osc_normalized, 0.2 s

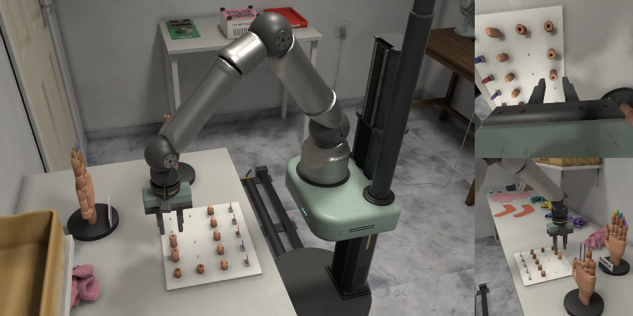R 528 180 73, 0 0 -100, 100 -3 0, 34. Camera 561 989 841, -20 -79 -58, -97 24 0

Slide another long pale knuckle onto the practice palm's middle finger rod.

[-0.001, 0.001, -0.124, 0.000, 0.000, 0.000, 0.38]
